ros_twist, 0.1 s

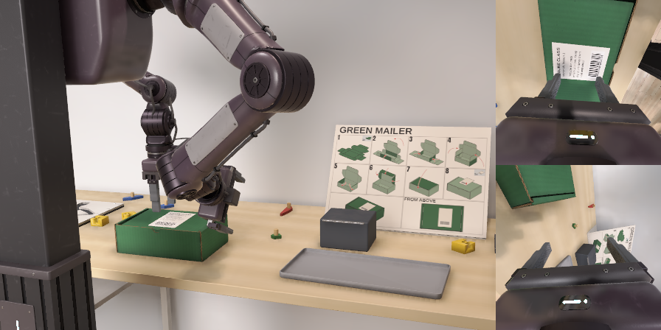R 286 -220 145, 88 1 -47, 47 -9 88, 110. L 356 3 116, 1 -1 -100, -100 -2 -1, 68. Base. Camera -894 -745 492, 91 37 -19, 37 -93 -3

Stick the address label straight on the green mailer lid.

right_twist: {linear: {x: -0.006, y: 0.006, z: 0.003}, angular: {x: 0.00, y: 0.00, z: 0.00}}
right_gripper: {position: 0.110}
left_twist: {linear: {x: 0.015, y: 0.214, z: 0.054}, angular: {x: -0.10, y: -0.12, z: 0.14}}
left_gripper: {position: 0.107}
cmd_vel: {linear: {x: 0.000, y: 0.000}, angular: {z: 0.00}}
